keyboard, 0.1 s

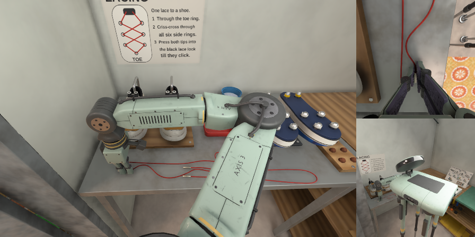R -181 499 302, 0 100 0, 4 0 -100, 5. Base. Head -17 41. Camera 516, 0 66 75, 100 0 0

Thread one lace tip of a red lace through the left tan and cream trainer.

> x5
